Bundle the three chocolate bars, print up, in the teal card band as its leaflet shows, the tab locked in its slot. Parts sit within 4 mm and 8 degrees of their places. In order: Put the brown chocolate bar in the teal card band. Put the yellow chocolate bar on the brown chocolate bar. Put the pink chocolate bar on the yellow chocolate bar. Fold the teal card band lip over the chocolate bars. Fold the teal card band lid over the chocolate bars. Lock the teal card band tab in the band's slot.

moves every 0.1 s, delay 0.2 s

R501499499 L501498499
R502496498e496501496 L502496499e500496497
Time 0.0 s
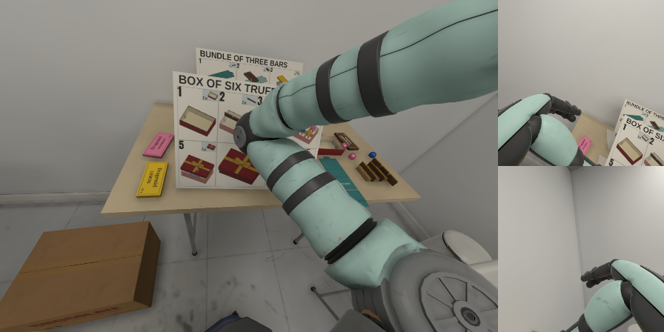C545 R573498324513544589591460507081t513490603i518589604m503590605e516543320 L445520278563538568573501432081t513510603i518411604m503411605e382538194

R503491497e489495488 L502490498e503485490
R503484496501500501500e484490481 L503483496501500501500e505476485
R503478496e485488478 L503477496e506472485
R502474497e487485476 L502473497e506470488
R501472499e488482475 L501471499e506470491
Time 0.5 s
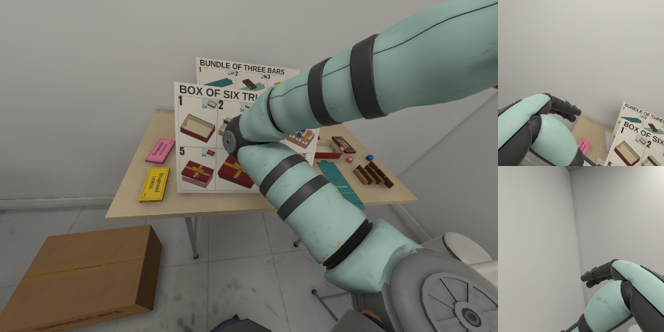C544 R572499326512543590592460507081t513490603i518589604m503590605e510544318 L444520280563538568573502432081t513510603i518411604m503411605e382537192

R501473500e490483478 L501473500500500500500e505473493
R501477501e494486481 L501477500e504477495
R501480501e496489482 L501479500e504479496
R501478500e496487482 L501478500e504478496
R501478499e496486482 L501478500e504478496
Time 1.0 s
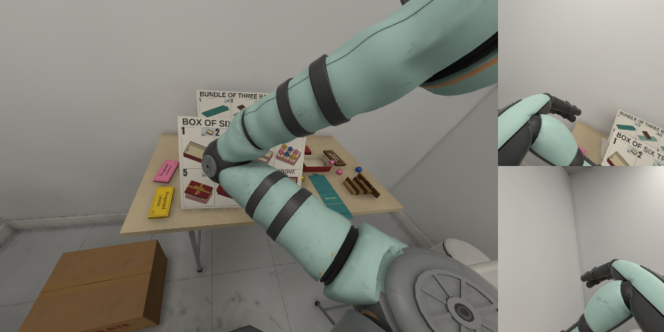C541 R566502335512543590591460507081t513490603i518589604m503590605e499549314 L439523287562537569573503432081t513510603i518411604m503411605e381537193

R501478500e496485482 L501478500e504479497
R501478501e496484483 L500478500e504479498
R500479501e497485484 L500479501e503480498
R500481501e497485484 L501480501e503480498
R501481501e496484483 L501481500e503481498
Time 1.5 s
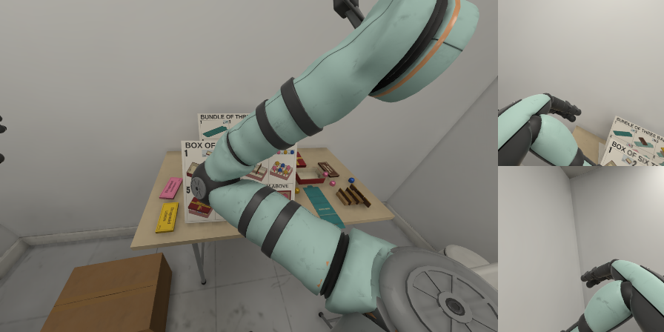C538 R561505342511543590591460508081t513490603i518589604m503590605e493555311 L434526294562537569574503433081t513510603i518411604m503411605e379540197

R501483500e496485483 L501483500499500500500e503483498
R500487500500500499500e496489483 L501487501e502485499
R500494501499500499500e496494485 L500493501e501492499
Re497498492 L500498501
hold
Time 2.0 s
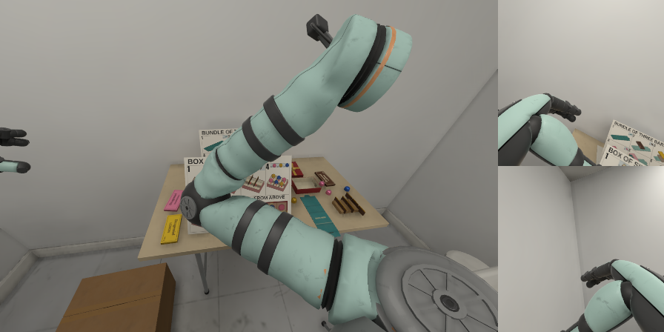C536 R557508348511543589591459508081t513490603i518589604m503590605e487558307 L430529300562538569574502433081t513510603i518411604m503411605e377541200

R502499501
hold
hold
L503497498500500500500 B502497496
B506489486
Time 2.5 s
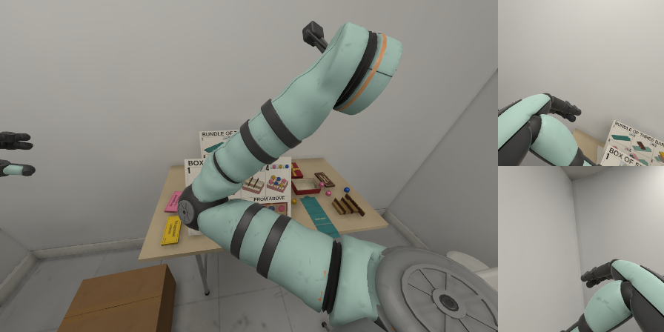C536 R557509348512544589591459508081t513490603i518589604m503590605e487558305 L430530300562538569574502433081t513510603i518411604m503411605e378542200

B512478473
B518467461
B522458450
B525451441
B528446436
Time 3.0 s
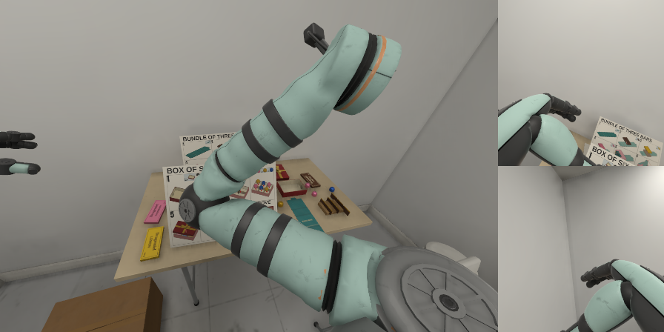C535 R558509349512543589591459508081t513490603i518589604m503590605e486558305 L431530301562538569574502433081t513510603i518411604m503411605e378542199

L502497496 B528444433
B527445434
B526448438
B524453444
B521461453
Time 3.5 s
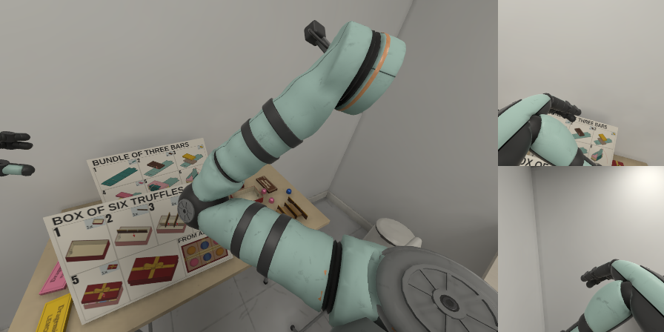C536 R557509348511544589591459508081t513490603i518589604m503590605e483557301 L430530300562538569574501433081t513510603i518411604m503411605e377541193

B516470464
B510481477
hold
hold
hold
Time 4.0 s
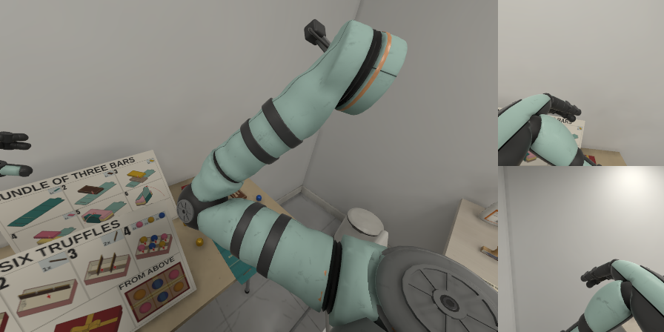C536 R557510347511544589591460508081t513490603i518589604m503590605e485557302 L430530299562539569574502433081t513510603i518411604m503411605e376541196

hold
hold
hold
hold
hold
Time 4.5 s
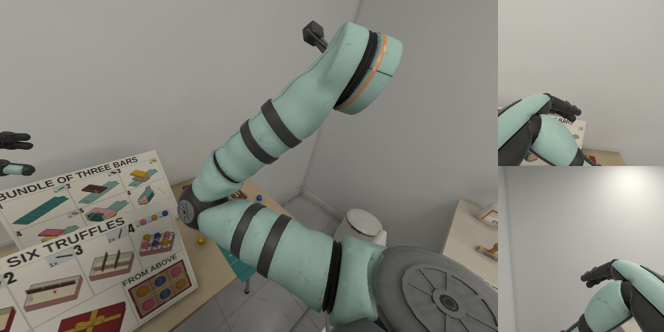C536 R557509349512544589591459508081t513490603i518589604m503590605e487558306 L430530300562538569574502433081t513510603i518411604m503411605e378542201

hold
hold
hold
Ri499500500m500494500
Ri497500500m500472495
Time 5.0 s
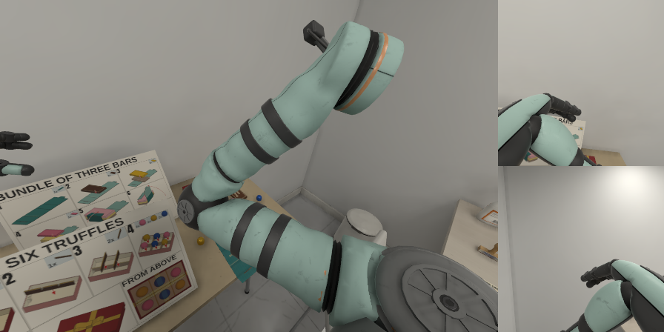C536 R557509348511544589591459508081t513490603i518589604m503590605e487558306 L430530300562538569574502433081t513510603i518411604m503411605e378541200

Ri496500500m501453477
Ri496500500m502458464
Rm503477467
hold
hold
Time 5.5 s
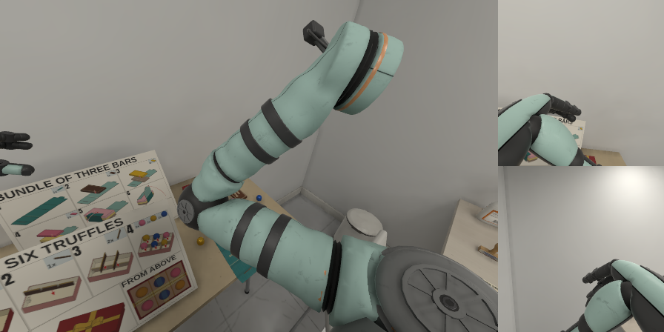C536 R557509348511544589591459508062t513490603i513588604m505540577e487558305 L430530300562538569574502433081t513510603i518411604m503411605e378541200

Rm500499495
hold
R501499501500499499500
R499497504502498497500e505509506
R496495508503496493500e511518513
